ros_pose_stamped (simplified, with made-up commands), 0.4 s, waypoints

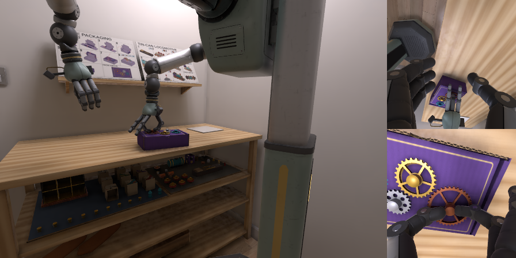R 517 -29 872, 1 4 -100, 21 98 5, 12, tips 0 -18 128, 23 92 137, 0 12 130, -23 103 129. L 539 266 1021, -4 -21 -98, 99 -14 -1, 53, tips 0 36 145, 23 -35 147, 0 -35 147, -23 -35 147. Base. Camera -178 624 1059, 55 -82 -18, -83 -56 1
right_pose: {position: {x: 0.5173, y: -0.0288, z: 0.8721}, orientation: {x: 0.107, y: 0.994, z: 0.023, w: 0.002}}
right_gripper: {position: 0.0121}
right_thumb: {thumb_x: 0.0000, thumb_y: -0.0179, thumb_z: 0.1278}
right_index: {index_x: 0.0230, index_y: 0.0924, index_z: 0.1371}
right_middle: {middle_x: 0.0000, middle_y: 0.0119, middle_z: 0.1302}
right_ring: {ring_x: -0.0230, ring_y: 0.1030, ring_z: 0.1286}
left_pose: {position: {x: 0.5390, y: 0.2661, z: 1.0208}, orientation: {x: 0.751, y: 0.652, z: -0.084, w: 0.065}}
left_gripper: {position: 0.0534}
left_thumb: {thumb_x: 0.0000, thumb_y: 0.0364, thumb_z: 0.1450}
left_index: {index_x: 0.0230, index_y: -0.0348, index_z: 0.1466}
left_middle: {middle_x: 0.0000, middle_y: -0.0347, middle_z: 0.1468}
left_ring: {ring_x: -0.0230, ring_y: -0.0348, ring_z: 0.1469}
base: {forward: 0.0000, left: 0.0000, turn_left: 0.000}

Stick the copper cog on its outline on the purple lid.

right_pose: {position: {x: 0.5167, y: -0.0288, z: 0.8681}, orientation: {x: 0.107, y: 0.994, z: 0.023, w: 0.002}}
right_gripper: {position: 0.0000}
right_thumb: {thumb_x: 0.0000, thumb_y: -0.0157, thumb_z: 0.1270}
right_index: {index_x: 0.0230, index_y: 0.0926, index_z: 0.1369}
right_middle: {middle_x: 0.0000, middle_y: 0.0078, middle_z: 0.1282}
right_ring: {ring_x: -0.0230, ring_y: 0.1042, ring_z: 0.1282}
left_pose: {position: {x: 0.5388, y: 0.2659, z: 1.0206}, orientation: {x: 0.751, y: 0.652, z: -0.083, w: 0.065}}
left_gripper: {position: 0.0536}
left_thumb: {thumb_x: 0.0000, thumb_y: 0.0365, thumb_z: 0.1450}
left_index: {index_x: 0.0230, index_y: -0.0354, index_z: 0.1466}
left_middle: {middle_x: 0.0000, middle_y: -0.0349, middle_z: 0.1470}
left_ring: {ring_x: -0.0230, ring_y: -0.0345, ring_z: 0.1469}
base: {forward: -0.0001, left: 0.0002, turn_left: 0.000}
